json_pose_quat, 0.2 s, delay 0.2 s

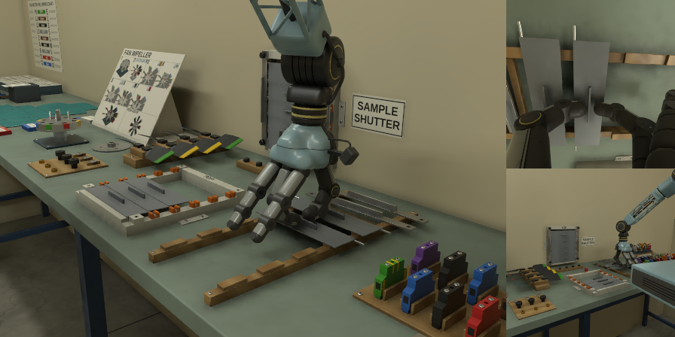R 682 -110 880, -6 -1 -100, -98 -17 6, 10, tips 0 -18 158, 30 124 157, 0 15 160, -30 125 157. Camera 214 -790 1225, 46 84 -29, 88 -48 0
{"arm": {"position": [0.682, -0.110, 0.880], "rotation": [0.023, 0.765, -0.643, -0.018], "gripper": 0.010, "thumb": [0.000, -0.018, 0.158], "index": [0.030, 0.124, 0.157], "middle": [0.000, 0.015, 0.160], "ring": [-0.030, 0.125, 0.157]}}

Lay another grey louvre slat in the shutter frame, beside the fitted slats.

{"arm": {"position": [0.682, -0.110, 0.877], "gripper": 0.000, "thumb": [0.000, -0.012, 0.158], "middle": [0.000, 0.007, 0.159], "ring": [-0.030, 0.124, 0.158]}}
